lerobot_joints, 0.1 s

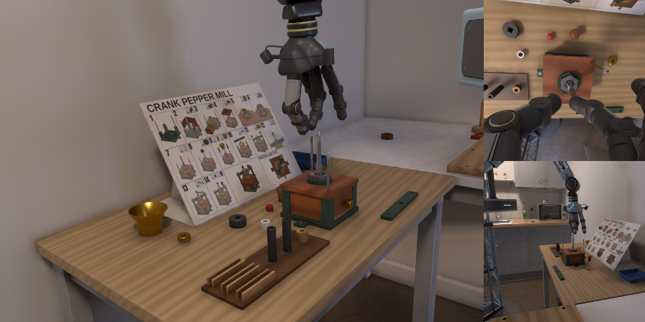R joints -53 41 -23 113 21 28 59, 576 334 1035, 8 -5 -100, 75 -66 9, 9, tips 0 -16 175, 30 96 175, 0 16 177, -30 96 176. Torso joints 693. Base. Camera -302 478 1212, 96 0 -28, -2 -100 -6
{"j1.pos": -53.0, "j2.pos": 41.2, "j3.pos": -22.6, "j4.pos": 112.5, "j5.pos": 21.2, "j6.pos": 28.2, "j7.pos": 58.7, "grip.pos": 6, "thumb_x.pos": 0.0, "thumb_y.pos": -16.0, "thumb_z.pos": 175.1, "index_x.pos": 30.3, "index_y.pos": 96.2, "index_z.pos": 175.4, "middle_x.pos": 0.0, "middle_y.pos": 16.4, "middle_z.pos": 177.1, "ring_x.pos": -30.3, "ring_y.pos": 96.1, "ring_z.pos": 175.9, "t1.pos": 692.7, "forward.pos": 0.0, "left.pos": 0.0, "turn_left.pos": 0.0}

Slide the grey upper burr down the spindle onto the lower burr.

{"j1.pos": -56.9, "j2.pos": 43.5, "j3.pos": -22.6, "j4.pos": 108.3, "j5.pos": 21.2, "j6.pos": 31.0, "j7.pos": 62.5, "grip.pos": 22, "thumb_x.pos": 0.0, "thumb_y.pos": -30.0, "thumb_z.pos": 176.1, "index_x.pos": 30.3, "index_y.pos": 113.2, "index_z.pos": 166.4, "middle_x.pos": 0.0, "middle_y.pos": 29.4, "middle_z.pos": 178.1, "ring_x.pos": -30.3, "ring_y.pos": 115.1, "ring_z.pos": 164.9, "t1.pos": 692.6, "forward.pos": 0.2, "left.pos": 0.0, "turn_left.pos": 0.0}
